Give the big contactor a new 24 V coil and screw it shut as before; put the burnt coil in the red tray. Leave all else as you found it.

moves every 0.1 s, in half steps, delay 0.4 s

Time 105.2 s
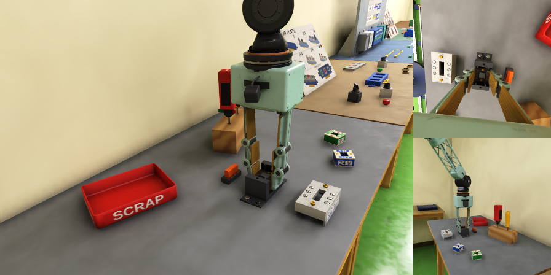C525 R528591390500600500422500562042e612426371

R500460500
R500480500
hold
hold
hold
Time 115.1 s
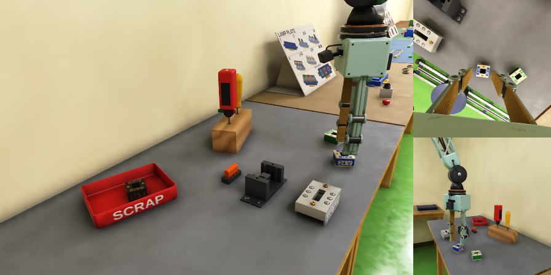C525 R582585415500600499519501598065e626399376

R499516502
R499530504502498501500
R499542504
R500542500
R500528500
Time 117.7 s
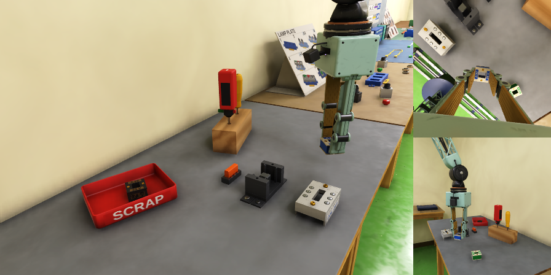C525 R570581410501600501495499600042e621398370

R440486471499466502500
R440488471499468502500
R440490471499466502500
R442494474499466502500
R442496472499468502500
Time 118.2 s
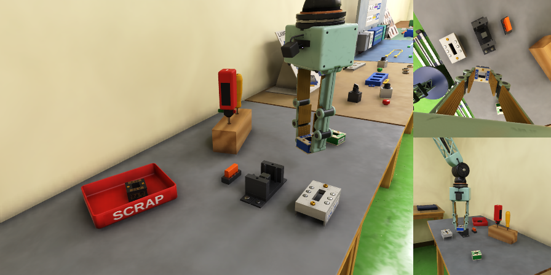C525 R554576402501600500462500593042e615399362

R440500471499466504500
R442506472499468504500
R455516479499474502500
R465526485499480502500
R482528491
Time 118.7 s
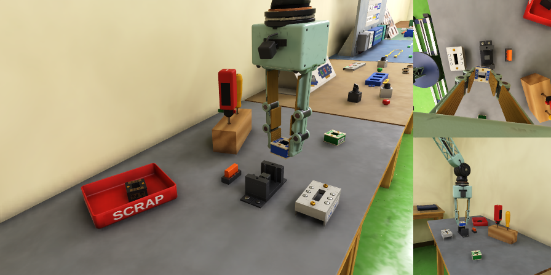C525 R536574393501600500431501573042e606403354

R496520499
R502512501
R500506500
R500502500500498500500
hold
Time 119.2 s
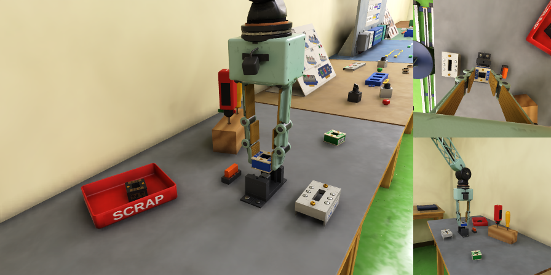C525 R528580390501600500421501562042e599409353

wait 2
R500502500
R500504500
R500508500
R502510501
R500510500
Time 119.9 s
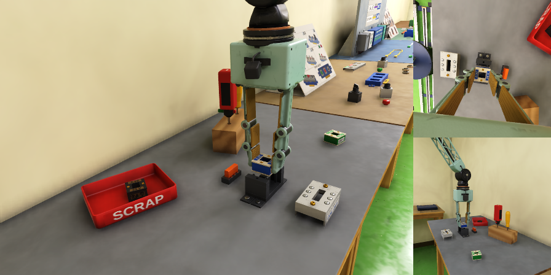C525 R528581390500600500421500561042e599410354

R500510500
R500510500
R500510500
R500510500
R500510500
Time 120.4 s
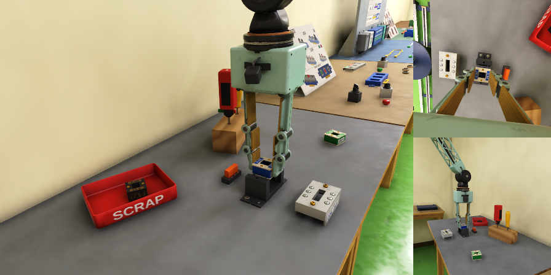C525 R528583390500600500421500561042e598411354

R500512500
R500512500
R500512500
R500510500
R500508500
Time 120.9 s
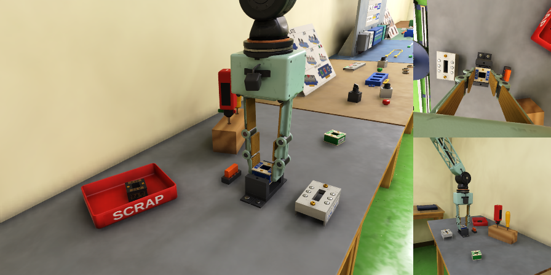C525 R528586390500600500421500561042e597413355

R500510500
R500510500
R500510500
R500506500
hold
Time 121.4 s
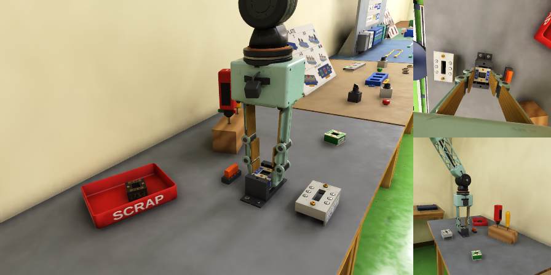C525 R528589390500600500421500561042e596415355

R500500500
hold
hold
hold
hold
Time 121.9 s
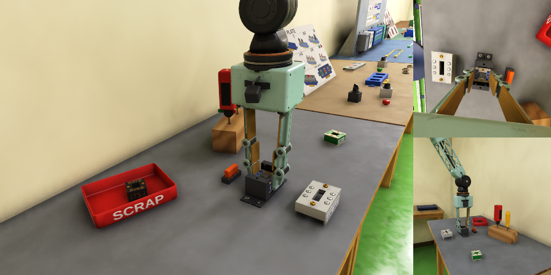C525 R528591390500600500421500561042e595416356

hold
R502500501500500500522
hold
hold
hold
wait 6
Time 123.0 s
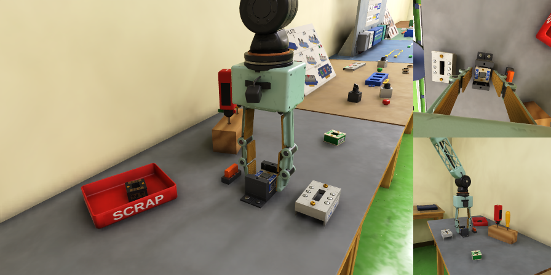C525 R528591390500600500421500561064e595416356

R498500499
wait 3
R500484500
R500468500
R500456500
R497456503500502500466
R478458517
R455462534
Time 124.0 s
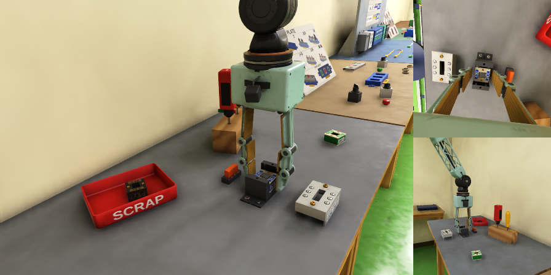C525 R528589390500600500421500561064e597414355

R437478547
R431496551
R443516543
R461526530
R479526516
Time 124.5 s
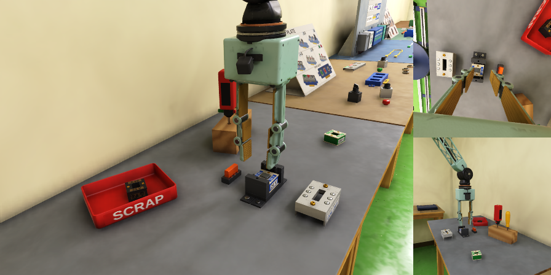C525 R521578395500600500422500562039e597414356

R492524503
R498516499
R500508500
hold
R501502498
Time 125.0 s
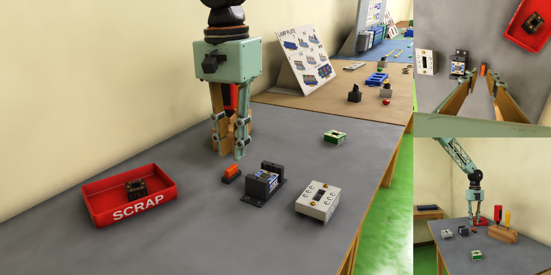C525 R510582404501600499422502562030e591425361

hold
hold
R499514502
R497532501
R498540499
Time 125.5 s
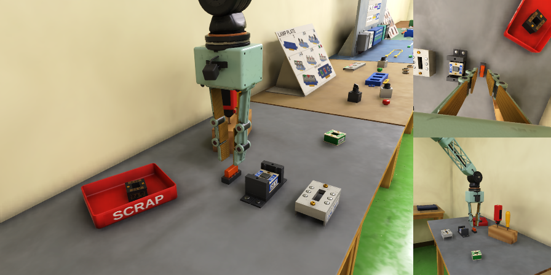C525 R510584403500600500422500562030e591425360

R501534498
R500518500
hold
hold
R502500501500500500470
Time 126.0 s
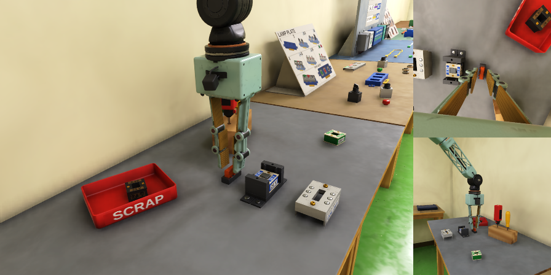C525 R510590403500600500422500562030e589429362

hold
R500500500
hold
hold
hold
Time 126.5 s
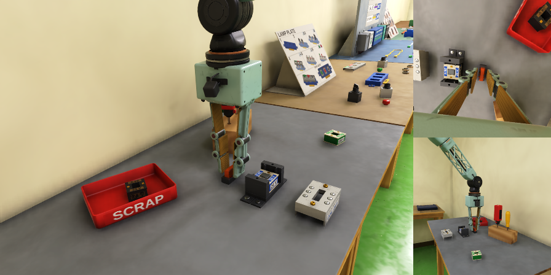C525 R510592403500600500422500562030e589430362

hold
hold
R500488500
R500474500
R504450495
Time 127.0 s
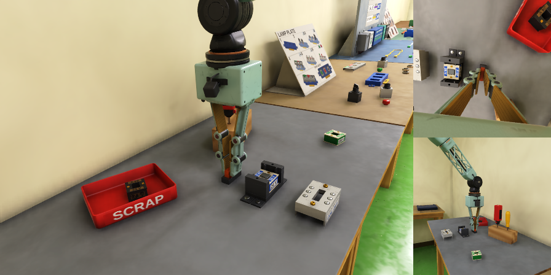C525 R510592403500600500422500562011e589430362

R512434492
R527426480
R542436467
R557458455
R563480451
R553506460
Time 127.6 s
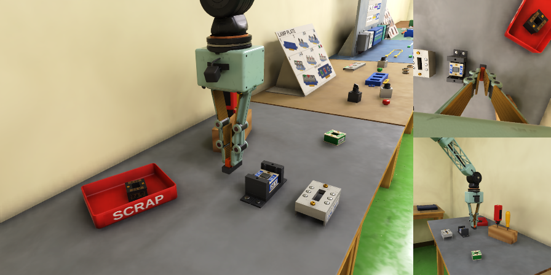C525 R511582403499600500422499562011e592423360

R538522472
R518526487
R505520498
R499512502
R500508500
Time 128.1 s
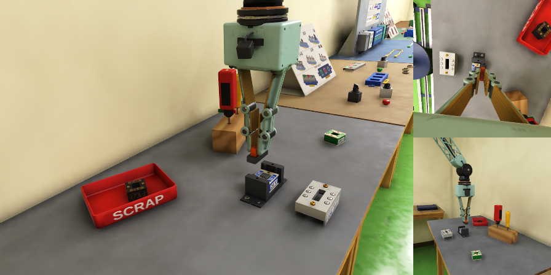C525 R525573391498600501422498562011e602406352

hold
hold
hold
hold
R499502502
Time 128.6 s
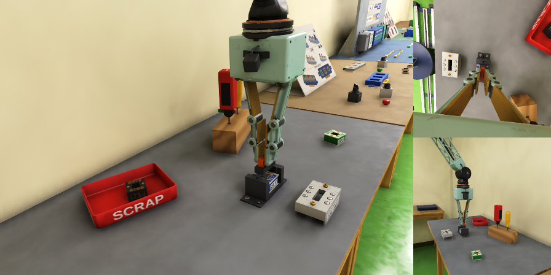C525 R528578390500600500422501562011e600408353

R499506502
R500508500
R500508500
R500508500
R500508500
R500508500
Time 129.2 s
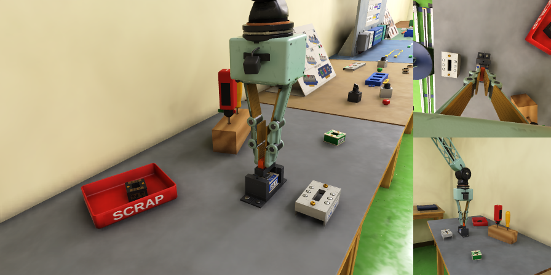C525 R528579390500600500422500562011e600409353

R500508500
hold
hold
R500502500500500500519
hold
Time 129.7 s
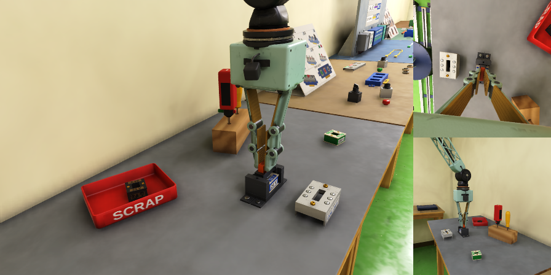C525 R528582390500600500422500562011e599410354

hold
hold
hold
hold
R500478500
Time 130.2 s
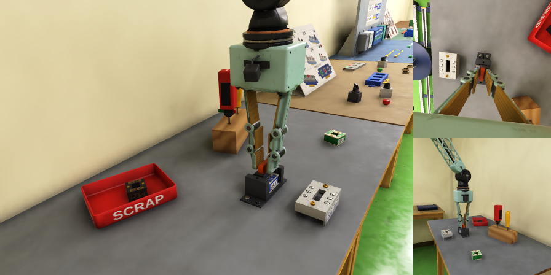C525 R528582390500600500422500562030e599411354

R503456497502500501540
R522452483500500500540
R541464466500500500540
R556482453500500500540
R566496444498500499532
R568514444
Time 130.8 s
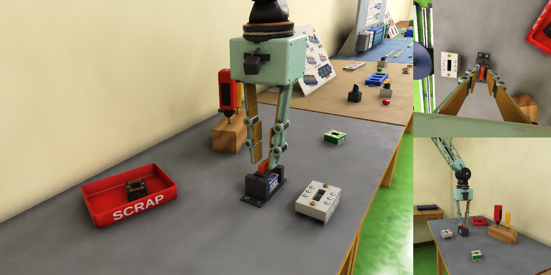C525 R529576389500600501422499562030e603405351

R565522448
R549528461499500497500
R531534475
R513532488
R504524495
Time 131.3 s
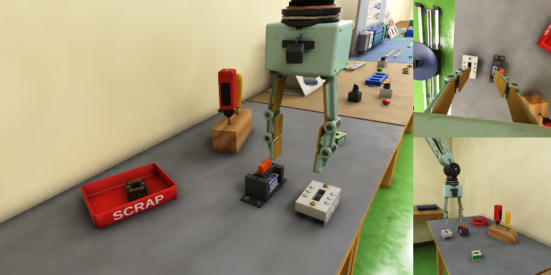C525 R545574375498600501422498562078e610394344

R500514500
R499508502
R500504500
hold
hold
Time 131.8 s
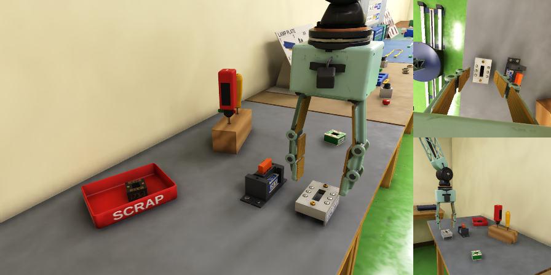C525 R551581371499600501422499562078e608396344

hold
R502516501
R502532501
R500542500
R501538498
R500524500
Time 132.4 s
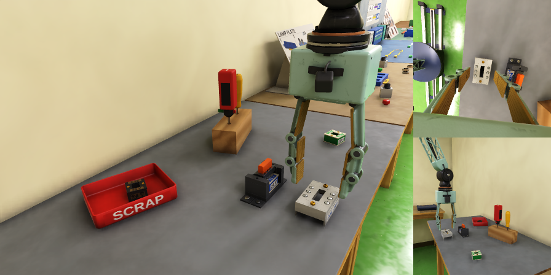C525 R551583371500600500422500562078e606398345

R500508500
hold
R500500500500500500468
hold
hold
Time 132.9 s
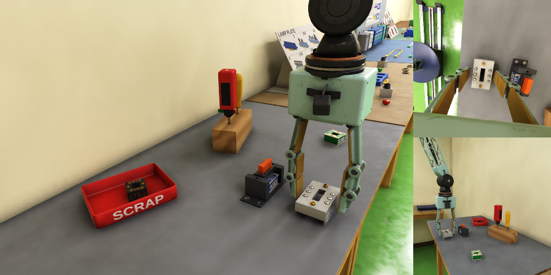C525 R551592371500600500422500562078e602403347

hold
hold
hold
hold
hold
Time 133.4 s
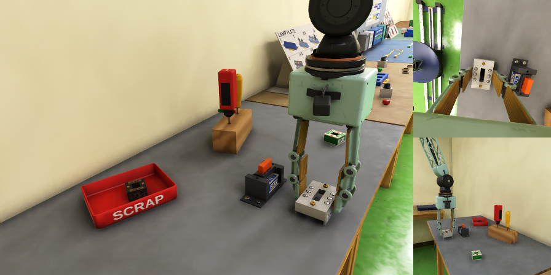C525 R551592371500600500422500562057e602403347

R500488500
R497472501
R485448511
R469432527
R453426540
R441428548
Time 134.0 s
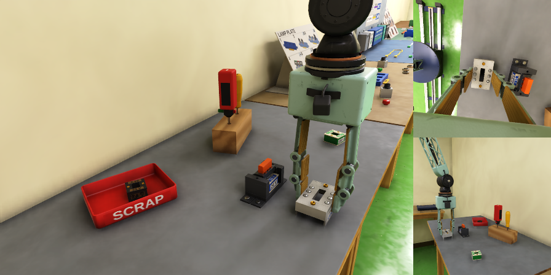C525 R551590371500600500422500562057e604401346

R432436556
R429450557
R439488548
R454522536
R475536521
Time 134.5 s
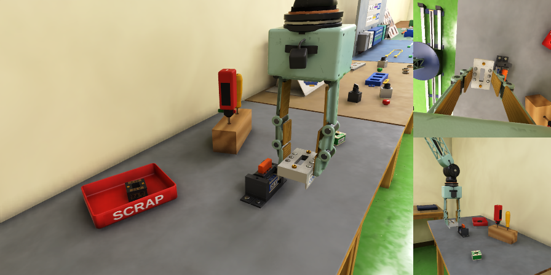C525 R539571380501600499422501562057e608397347

R493536508
R500534500
R502534501
R502522501
R500510500
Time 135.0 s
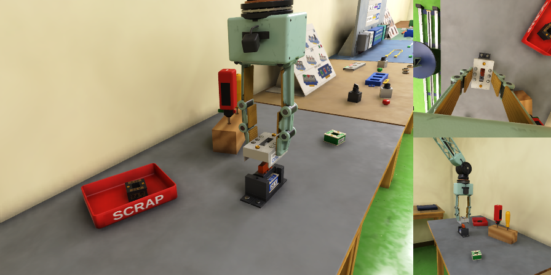C525 R528572390501600499422502562057e602406352

hold
hold
hold
R500500500
R500502500
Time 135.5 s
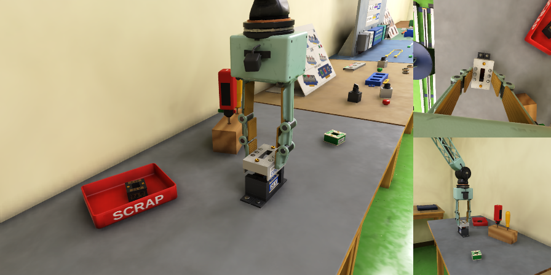C525 R528578390500600500422500562057e601408353

R500504500
R500506500
R500508500
R500510500
R500510500
R500510500
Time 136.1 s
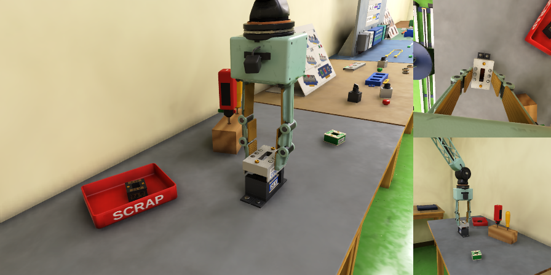C525 R528579390500600500422500562057e600408353

R500510500
R500510500
R500508500
R500508500
R500506500
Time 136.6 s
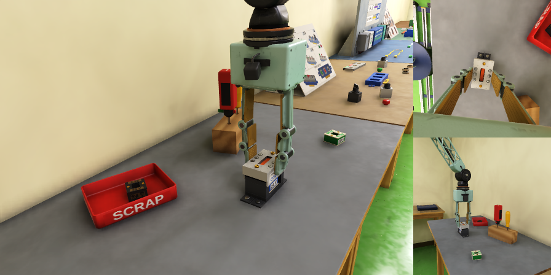C525 R528582390500600500422500562057e599410354

R500506500
R500502500
hold
hold
R500500500
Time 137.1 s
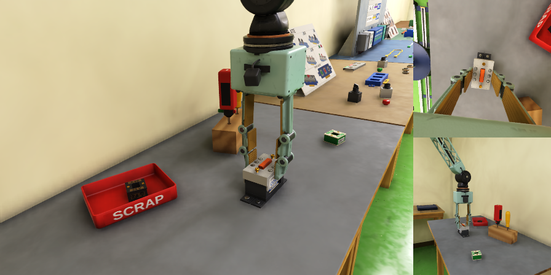C525 R528584390500600500422500562057e598411354

hold
hold
hold
R500500500500500500521
hold
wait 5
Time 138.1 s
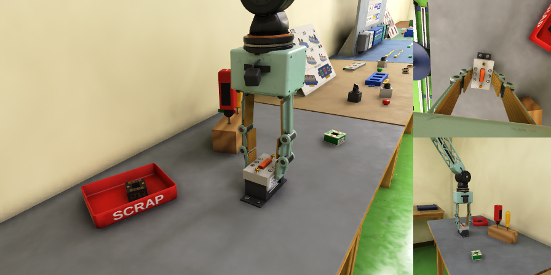C525 R528584390500600500422500562065e598411354

hold
R500476500
R499450502500500500486
R497430514500498500500
R493426529500496500500
R489424547498492499500
R484424558499490497500
